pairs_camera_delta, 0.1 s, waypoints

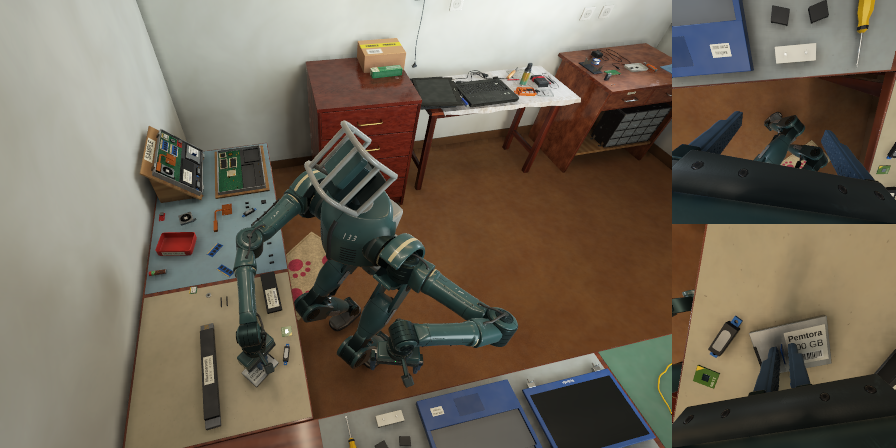R -238 448 1215, 2 66 75, -63 59 -50, 13. L 167 412 1087, 1 66 75, -100 -6 6, 110. Base. Camera 1228, 0 -66 -75

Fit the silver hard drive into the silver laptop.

R: position x=+0 y=+2 z=+2 rotation rx=+0.0 ry=-0.5 rz=-0.2 grip=-13 | L: position x=-1 y=+1 z=+0 rotation rx=+0.1 ry=+0.0 rz=+0.0 | base forward=+1 left=+0 turn_left=+0.0
